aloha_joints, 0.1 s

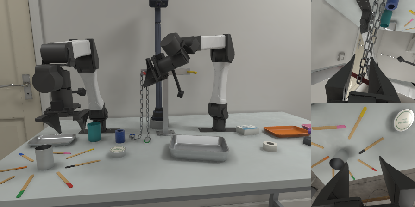R joints 1 26 73 81 89 -2, 400 -292 921, -1 2 -100, -5 100 2, 75. L joints 48 -5 100 42 30 -40, 193 -47 1046, -42 -83 -37, 90 -43 -6, 37. Camera 1043 -10 1131, -98 -1 -19, 0 100 -1
[0.837, -0.079, 1.745, 0.741, 0.525, -0.695, 0.50, 0.018, 0.446, 1.279, 1.421, 1.552, -0.031, 1.00]

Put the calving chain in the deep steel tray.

[0.837, -0.079, 1.746, 0.735, 0.526, -0.690, 0.26, 0.018, 0.446, 1.279, 1.421, 1.552, -0.031, 1.00]
